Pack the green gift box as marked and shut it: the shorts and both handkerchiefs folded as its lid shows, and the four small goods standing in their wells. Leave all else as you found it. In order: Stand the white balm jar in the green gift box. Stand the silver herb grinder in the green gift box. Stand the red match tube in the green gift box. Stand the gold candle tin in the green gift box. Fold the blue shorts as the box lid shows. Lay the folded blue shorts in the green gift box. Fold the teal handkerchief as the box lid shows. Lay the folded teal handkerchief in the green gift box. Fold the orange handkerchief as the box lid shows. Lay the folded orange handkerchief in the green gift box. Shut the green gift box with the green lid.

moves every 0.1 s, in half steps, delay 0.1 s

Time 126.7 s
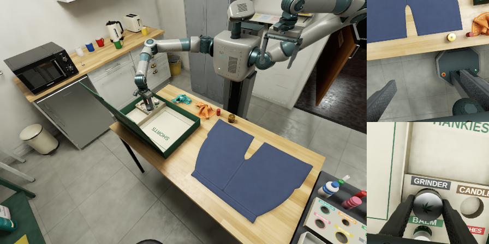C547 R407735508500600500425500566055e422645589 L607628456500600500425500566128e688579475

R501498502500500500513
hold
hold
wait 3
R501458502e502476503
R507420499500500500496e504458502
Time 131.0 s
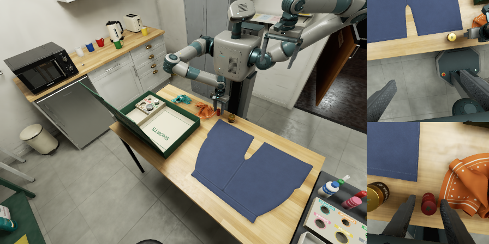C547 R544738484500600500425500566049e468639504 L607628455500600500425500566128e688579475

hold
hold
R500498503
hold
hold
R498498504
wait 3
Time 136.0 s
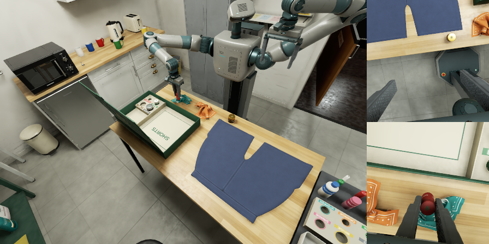C547 R465714514501600500425500566026e424631587 L607628455500600500425500566128e688579475

R390498544
R390498544
R389498546
R387500544e508512562
R387500544
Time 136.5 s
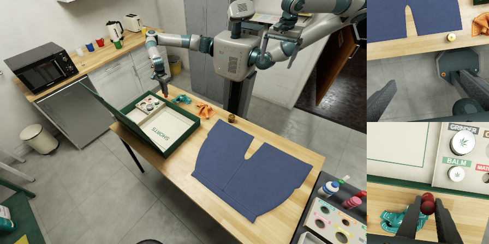C547 R440714524501600500425500566026e425636607 L607628456500600500425500566128e688579475

R389498543
R390496544
R390498544
R393502542
R418520531
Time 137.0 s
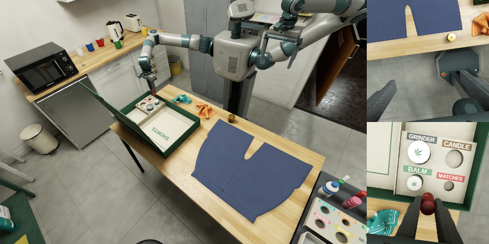C547 R412714535501600500425500566026e427640618 L607628456500600500425500566128e688579475

R447538520e500508503
R475548510e498512497
R491546505e498514497
R501544502e498514497
R503538500
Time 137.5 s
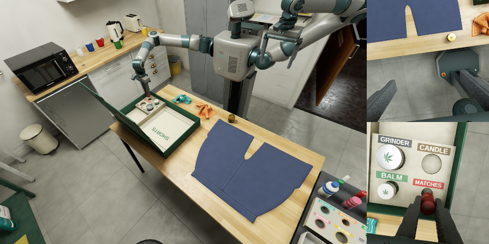C547 R402723538500600501425500566026e426643618 L607628456500600500425500566128e688579475

R503526500
hold
hold
hold
hold
hold
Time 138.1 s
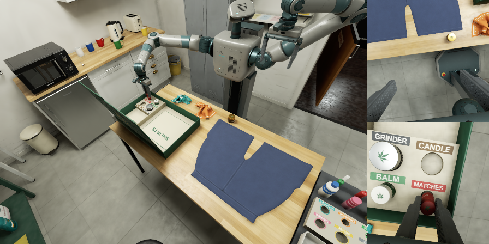C547 R402728538500600500425500566026e426644618 L607628456500600500425500566128e688579475

R503498500
R504498499
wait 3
R500498500
R500502500
R502506499
R502510499
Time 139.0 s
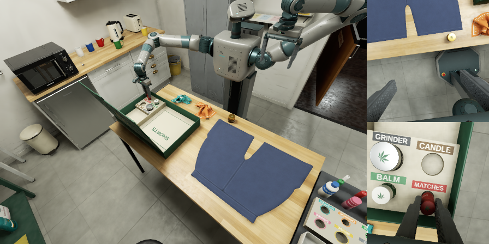C547 R402728538500600500425500566026e426644618 L607628456500600500425500566128e688579475

R503510500
R501512502
R503512500
R501512502
R503510500
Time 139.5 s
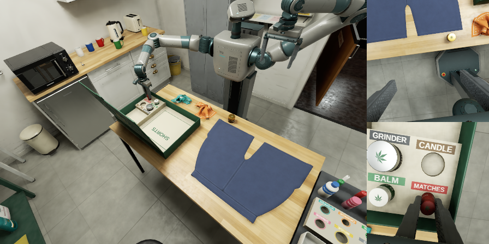C547 R402731538500600500425500566026e426645617 L607628456500600500425500566128e688579475

R501510502
hold
hold
hold
hold
R503498500500500500515
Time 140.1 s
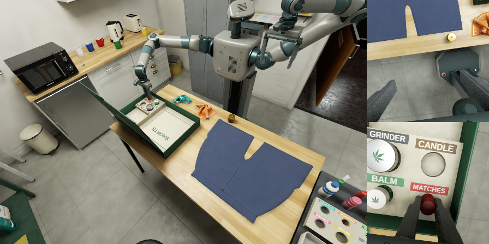C547 R402733538500600500425500566026e426646617 L607628456500600500425500566128e688579475

hold
hold
hold
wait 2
R500458500
R506420498500500500525
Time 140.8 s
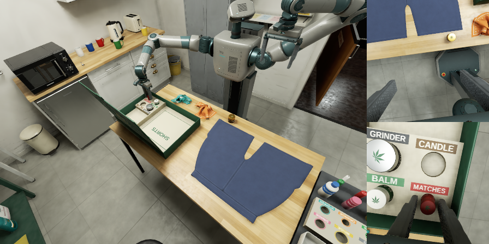C547 R402733538500600500425500566041e426646617 L607628456500600500425500566128e688579475

R533408487
R566426474e501470492
R593458461e497474477
R609482454e493480462
R616496451e492484453
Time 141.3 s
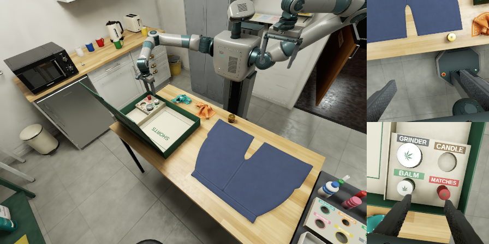C547 R414718532499600500425499566066e426641617 L607628456500600500425500566128e688579475

R616498451e491484446
R618498449e491486439
R618498449e492484431
R618500449e492486425
R618500449e495484415
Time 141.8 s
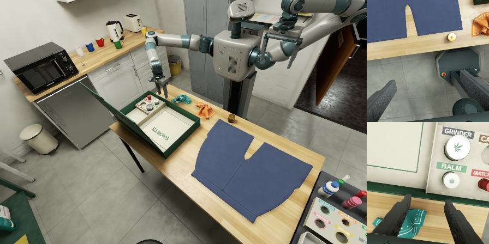C547 R443718520499600501425499566066e424636601 L607628456500600500425500566128e688579475

R618500449e499484404
R618500449e503482399
R617500452e508484395
R617500452e512482392
R617500452
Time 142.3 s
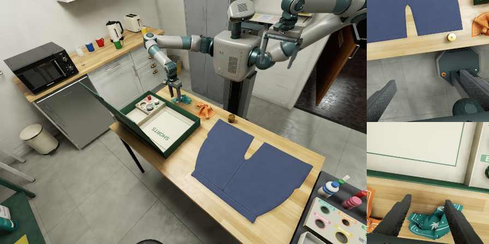C547 R469718508499600501425499566066e425632578 L607628455500600500425500566128e688579475

R616500451499500498503
R616498451
R616498451e543488376
R617500452e552490374
R617500452e559492376
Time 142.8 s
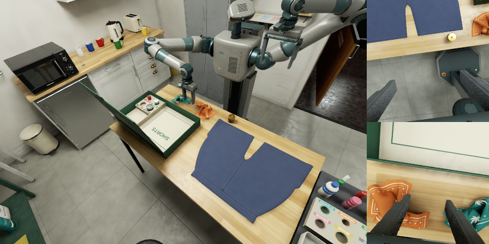C547 R492718498499600501425499566069e431629555 L607628455500600500425500566128e688579475

R617500452e563494383
R616500451e573494385
R616500451
R614498452
R616498453
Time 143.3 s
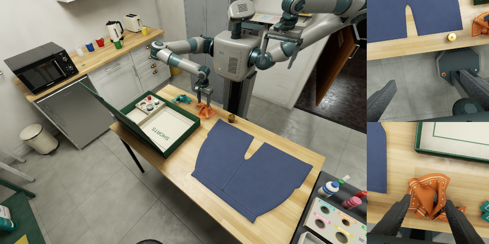C547 R522719485499600501425499566069e450627523 L607628455500600500425500566128e688579475

R614498452
R614500452e597504413
R614500452e597504420
R614500452e602504426
R613504453
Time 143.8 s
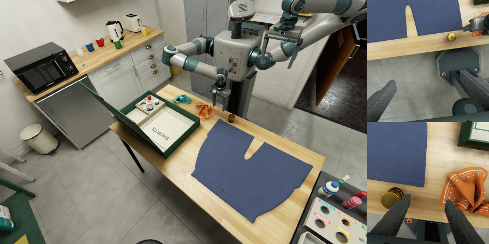C547 R548719473499600501425499566069e472628503 L607628455500600500425500566128e688579475

R605528456
R593554463
R560570476
R525570490
R504568499
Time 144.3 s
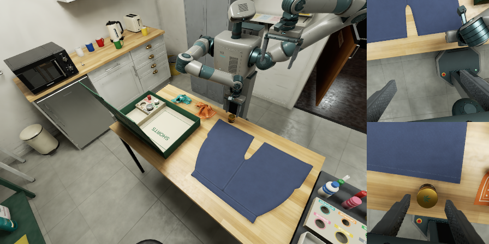C547 R565728466499600501425499566069e488635493 L608628455500600500425500566128e688579475

R498564504
R500542503
R500520503
hold
hold
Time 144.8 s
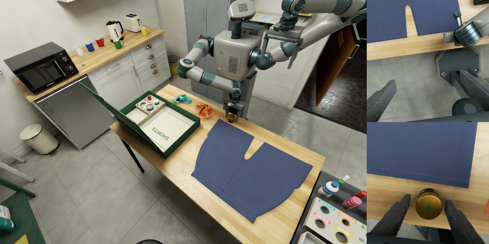C547 R565739466500600500425500566069e490642491 L608628455500600500425500566128e688579475

hold
hold
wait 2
R498498504
hold
hold
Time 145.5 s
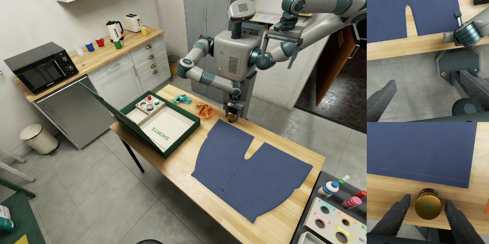C547 R565739466500600500425500566069e489642491 L607628455500600500425500566128e688579475

hold
hold
R500498503500500500496
hold
R500498503500500500496
hold
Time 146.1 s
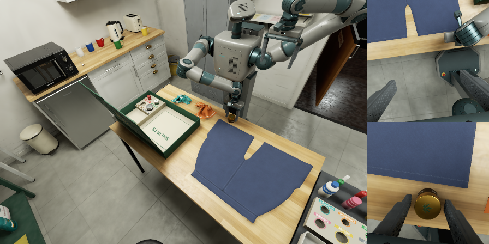C547 R565739466500600501425500566062e489642491 L607628455500600500425500566128e688579475

R501498502500500500496
hold
R500500503500500500496
hold
R500498503498500501496
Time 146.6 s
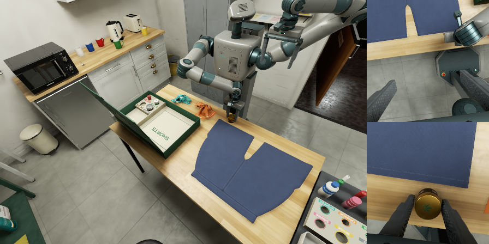C547 R565739466500600501425499566054e489642491 L607628455500600500425500566128e688579475

hold
R500498503500500500496
hold
R500498503500500500496
hold
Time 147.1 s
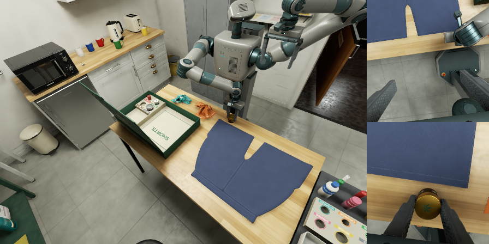C547 R565739466500600501425499566047e489642491 L607628455500600500425500566128e688579475

hold
hold
R500456503
R497414502
R488398504e483434518
R479410512e474442522
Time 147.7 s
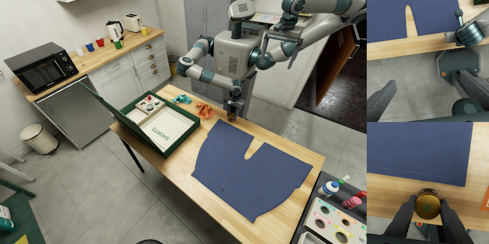C547 R565732466500600500425500566047e489638492 L607628455500600500425500566128e688579475

R470424513e471448525
R463432514
R437452523
R412476533
R392492540
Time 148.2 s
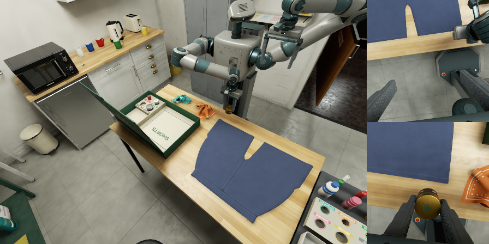C547 R557716468499600500425500566047e481627498 L607628455500600500425500566128e688579475

R385498541
R385498541
R385498541e409502578
R388498541e412502583
R387498540e416504588
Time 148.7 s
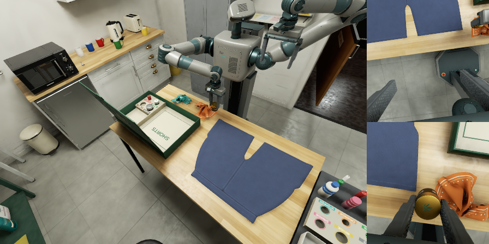C547 R529715478500600500425500566047e455627518 L607628455500600500425500566128e688579475

R385498541e423502593
R385498541e426504598
R385498541500500500500e432506601
R385498541e437510602
R385498541e442510605
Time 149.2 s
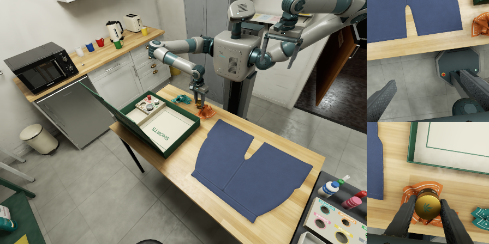C547 R506715485500600500425500566047e441628536 L607628455500600500425500566128e688579475

R387498540e452514601
R387498540e457512601
R385498541e465512598
R385498541
R385498541
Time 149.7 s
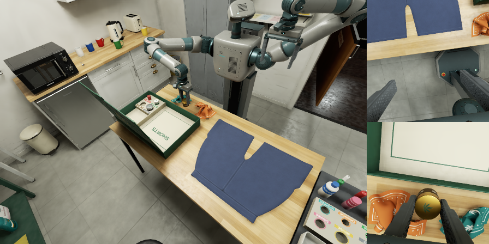C547 R477715495501600500425500566047e428631565 L607628455500600500425500566128e688579475

R387498540
R388498541
R388498541e490510579
R387498540e493506573
R387498540
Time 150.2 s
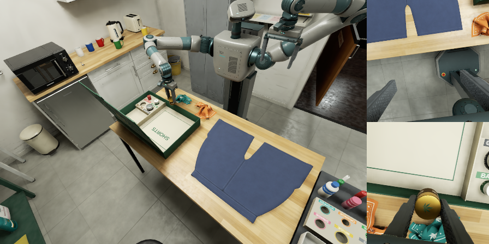C547 R454715503501600500425501566047e424634581 L607628455500600500425500566128e688579475

R387498540
R387498540
R387498540
R387498540
R387498540e502504532
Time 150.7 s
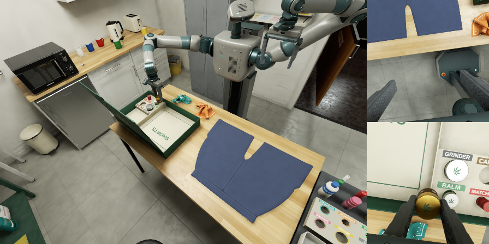C547 R428715511501600500425501566047e423637596 L607628456500600500425500566128e688579475

R387498540
R387496540
R388496538
R391500536
R416518529
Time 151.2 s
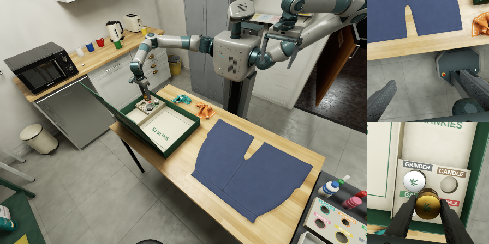C547 R402715520501600500425501566047e424639602 L607628456500600500425500566128e688579475

R446538519
R475548510
R492546503
R501544502
R503540500e498508491
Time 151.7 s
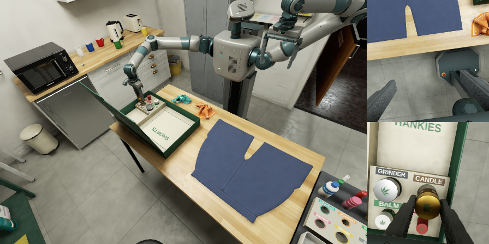C547 R389723524500600500425500566047e423644601 L607628456500600500425500566128e688579475

R503526500e498506491
hold
R503500500
hold
hold
hold
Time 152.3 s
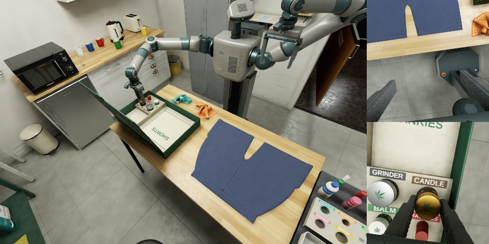C547 R390729524500600500425500566047e423645601 L607628456500600500425500566128e688579475

hold
R503496500
R504496499
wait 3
R501500502
R503502500
R503506500
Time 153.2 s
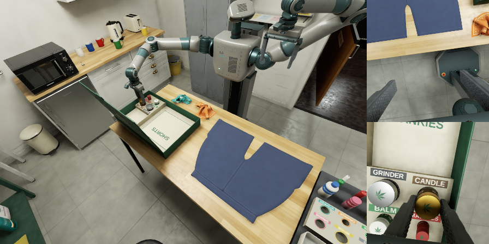C547 R390729524500600500425500566047e423646601 L607628456500600500425500566128e688579475

R503508500
R501510502
R500510500
R500512500
R503512500
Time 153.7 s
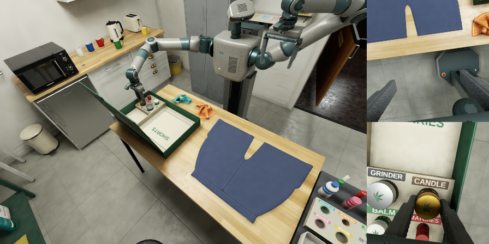C547 R390732524500600500425500566047e423647600 L607628456500600500425500566128e688579475

R503512500
R503510500
hold
hold
hold
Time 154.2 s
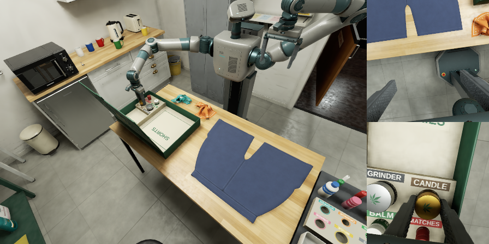C547 R390734523500600500425500566047e423648600 L607628456500600500425500566128e688579475

R501498502500500500511
hold
hold
R503498500
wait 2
R501454502
R506414501500500500511
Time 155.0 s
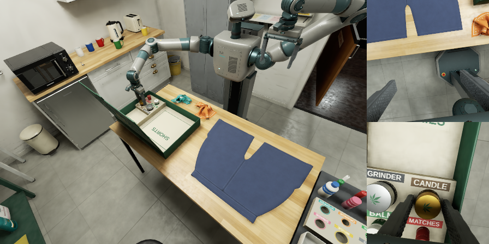C547 R390733524500600500425500566058e423647600 L607628456500600500425500566128e688579475

R521402501
R541420504500500500513
R552436502e505470516
R560444502500500500506
R579450494
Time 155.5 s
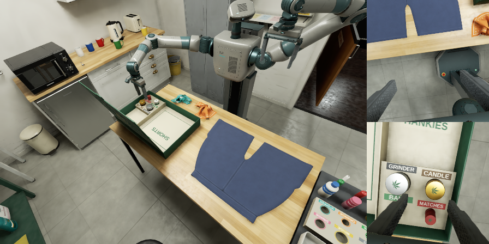C547 R397716524500600500425500566086e424641604 L607628456500600500425500566128e688579475

R602458492502500499506
R616460486
R620462485502500499506e504474495
R622460484
R623462486500500497506
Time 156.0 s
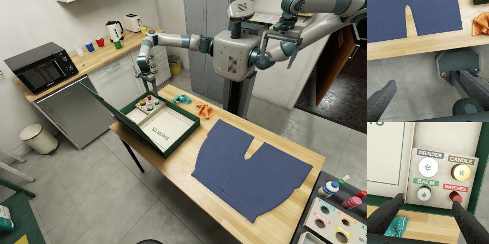C547 R420707521499600500425499566098e425636606 L607628456500600500425500566128e688579475

R623462486
R622462484499500498506
R622462484e504464459
R623462486500500497506e506458452
R623462486
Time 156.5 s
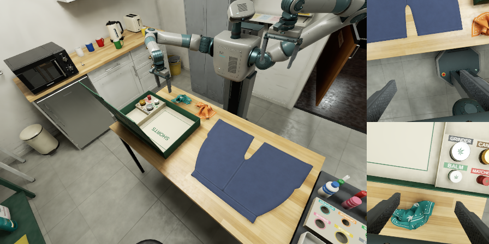C547 R447698518499600500425499566116e425630601 L607628456500600500425500566128e688579475

R623462486500498497506
R622462484
R622462484500500497506e518448425
R622464484e525444418
R617466485e529444420
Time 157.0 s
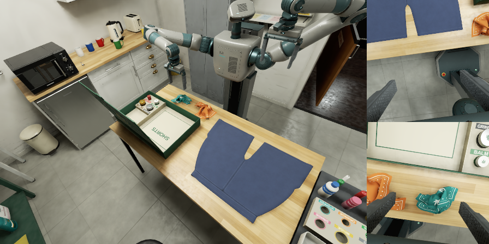C547 R476689514499600500425499566128e429616583 L607628455500600500425500566128e688579475

R583476489e522464440
hold
R511494501
R502498503
hold
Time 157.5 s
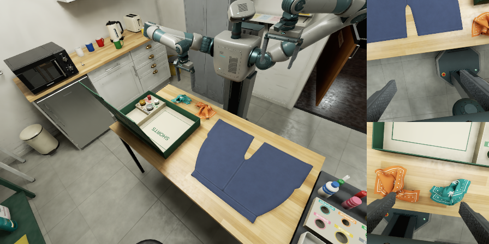C547 R487686512500600500425500566128e432612576 L607628455500600500425500566128e688579475

hold
B501506500
B502517500
B503528500
B504538500
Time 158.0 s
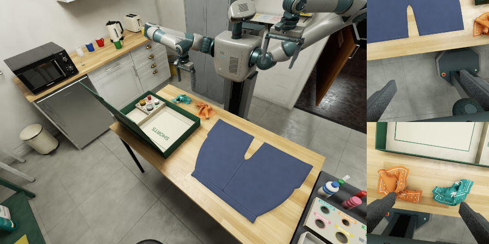C547 R490687508501600500425501566128e436612572 L611628452501600500425501566128e692579470

B506548501
B507556501
B507561500
B507563500
B507564501
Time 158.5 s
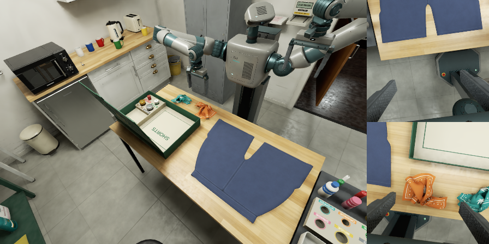C547 R509686487500600500425500566128e452612554 L630628430500600500425500566128e708579452

B507563501
B507559500
B507554500
B506547501
B504537501
